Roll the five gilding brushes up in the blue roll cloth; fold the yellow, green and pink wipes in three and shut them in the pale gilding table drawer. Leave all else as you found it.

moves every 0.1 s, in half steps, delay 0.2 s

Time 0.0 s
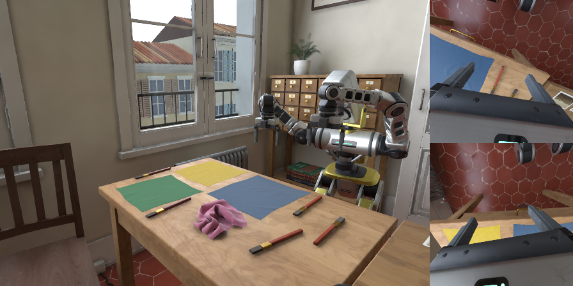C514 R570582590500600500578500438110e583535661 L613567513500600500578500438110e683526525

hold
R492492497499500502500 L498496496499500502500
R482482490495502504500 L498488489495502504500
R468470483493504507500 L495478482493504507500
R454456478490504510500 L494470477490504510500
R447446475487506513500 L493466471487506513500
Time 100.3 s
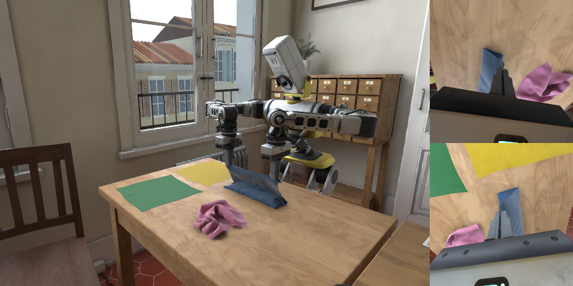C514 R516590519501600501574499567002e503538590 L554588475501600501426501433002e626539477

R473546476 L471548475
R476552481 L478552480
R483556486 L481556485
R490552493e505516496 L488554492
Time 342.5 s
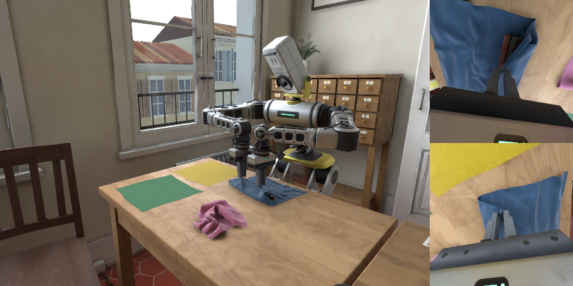C514 R534605533500600500584500554020e499547596 L550605508500600501416500446020e617550480

R516508511 L518506510
R521508515 L523508513
R515504510 L516506509
R505502503500500500503 L505502503500500500503
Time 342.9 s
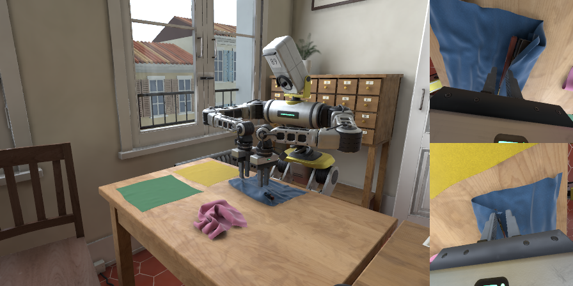C514 R537606536500600501584500554020e499547596 L554606510500600501416500446020e619551479

L500500500
hold
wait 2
R516492516500500500503 L533492498500500500504
R533486533500500500505 L565486494500500500505
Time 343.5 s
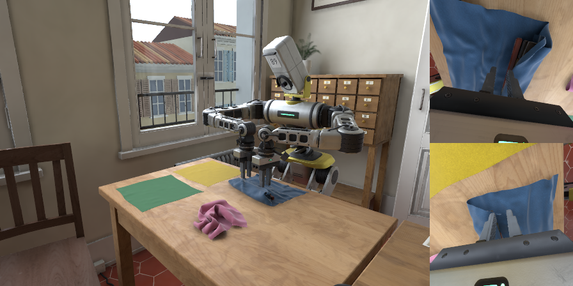C514 R538607536500600501584500554023e499548596 L555606510500600501416500446023e620551479

R540482540 L576482484
R538482540 L575484476
R535482541 L575484472
R532484539 L571484474
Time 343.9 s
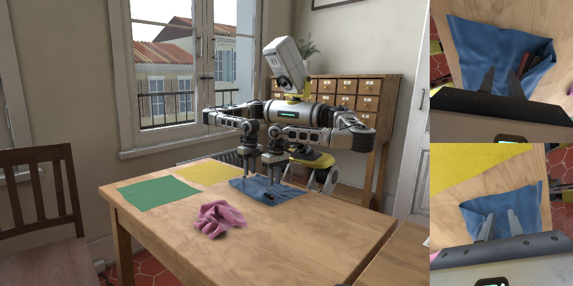C514 R545604543499600500584500554028e498547598 L568603508499600500416500446028e635549476

R520490524e499490502 L542490485
R507496507500500500503e501494498 L513498495500500500503
Re501498498
hold
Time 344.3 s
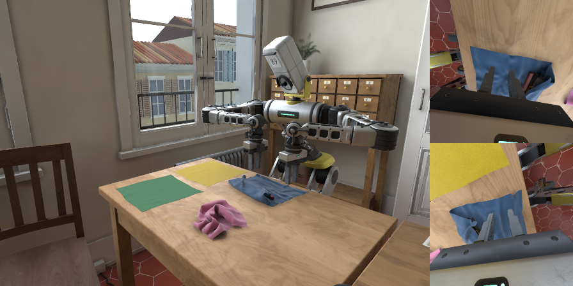C514 R550601550499600500584500554028e498545599 L580600504499600500416500446028e647548475

hold
hold
R513514513 L524510511
R522526527 L547522523
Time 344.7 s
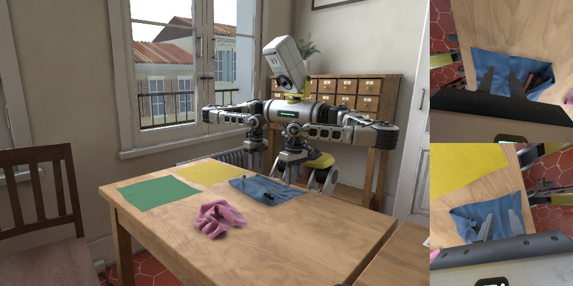C514 R550601550499600500584500554031e498545599 L580601504499600500416500446031e647548476

R525532531 L558528525
R521534526 L552530523
R514540515 L535542517
R505544506 L516550509
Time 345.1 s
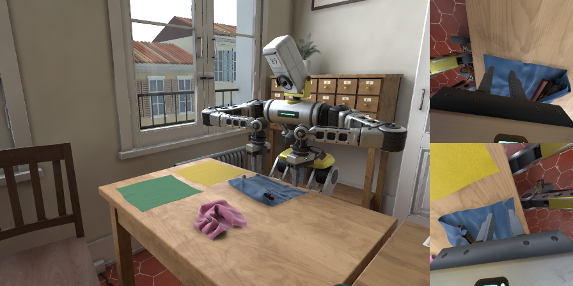C514 R555607556499600500584501554031e498549599 L591606509499600500416499446031e656550477

R501530503 L505534503e500504500
Re499500502 L502512501e496500499
Le497498501
R500500500500500500497
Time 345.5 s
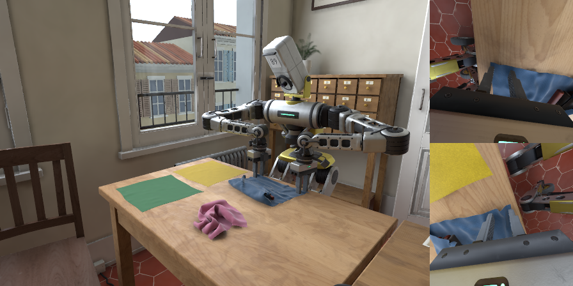C514 R556614557500600500584500554031e498552599 L593614510499600500416500446031e657552477

R500500500
R500500500
R498504499 L500502500
R500506500
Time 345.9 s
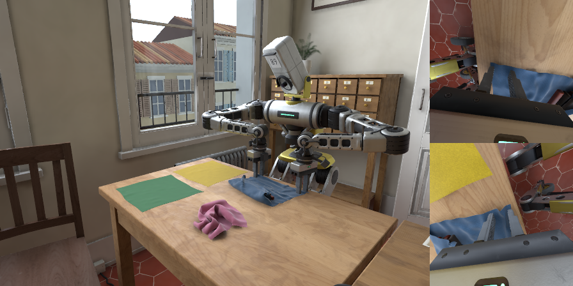C514 R556614557500600500584500554028e498552599 L593614510499600500416500446031e657552477

R500506500 L500502500
R500508500500500500497 L498504499500500500494
R497508498 L497504498
R495508497500500500495 L495504497501500498496
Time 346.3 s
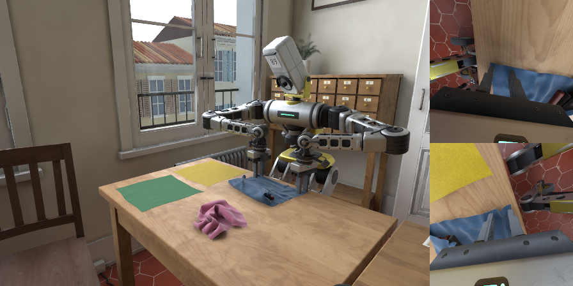C514 R556614557500600500584500554025e498552599 L593614510499600500416500446025e657552477

R493506495 L493504495
R492506497500500500496 L495504497500500500495
R492506497 L495504497
R493506495500500500496 L495504497500500500496
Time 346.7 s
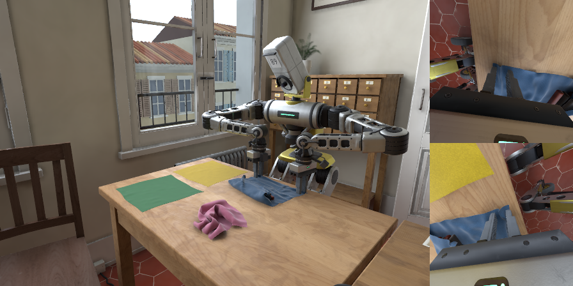C514 R555614556500600500584500554016e498552600 L592614509500600501416500446016e656552477

R492506494 L493504495
R491506496500500500494 L492504494500500500494
R492506497500500500494 L493504495500500500494
R496506499502500501495 L495504497
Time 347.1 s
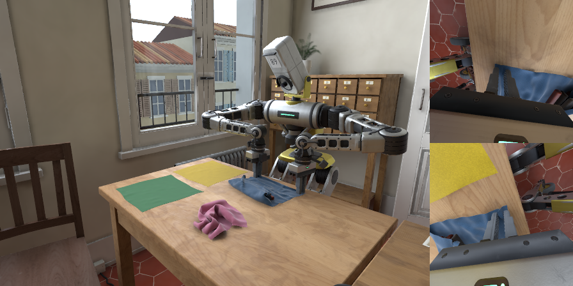C514 R553614555500600500584500554004e498552600 L591614509500600500416500446005e655552477

hold
hold
hold
R496490499500500500500 L498488496
R494472498 L496470492
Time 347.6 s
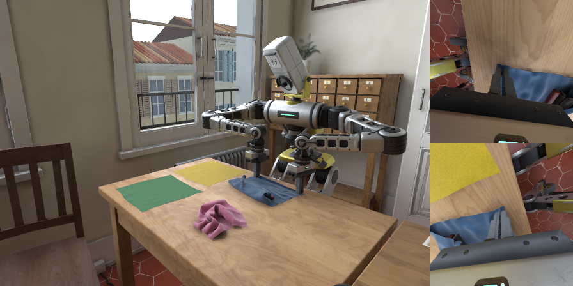C514 R553614555500600500584500554002e498552600 L590614508500600500416500446005e655552477

R493454495498500499500 L488452489498498499495
R490446493 L480442486
R484444489 L474440482500500500500
R479444485 L469442478
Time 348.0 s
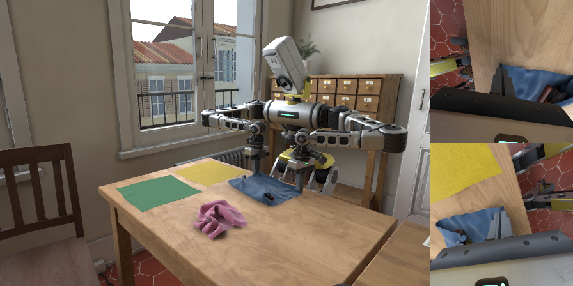C514 R552607554500600499584500554002e497547601 L588606506500600500416500445002e653549476

R472448481 L462446474
R465452476 L455450469
R459456472 L449456468
R452462467 L444462464
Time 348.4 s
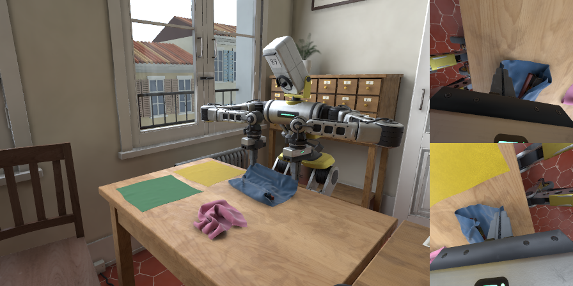C514 R546595550500600500584500554002e496541603 L581594501500600500416500445002e647544475

R443470463 L438470460e453482502
R438480460 L436480456e452484503
R436492459 L435492457e448494505
R436502459 L435504457e448498508
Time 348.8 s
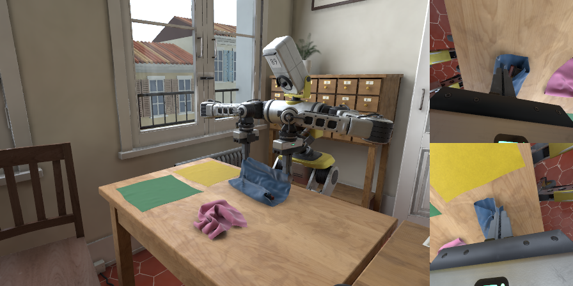C514 R535587543501600500584500554002e496538603 L568586493500600501416501446002e636541475

R440516461 L438516460
R447524468 L446524465
R469516481 L468520480
hold
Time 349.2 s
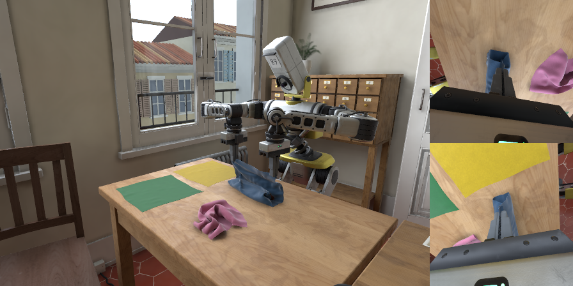C514 R521588534501600500584500554002e497540601 L554587483501600501416501446002e624541477

hold
L500500500
hold
hold
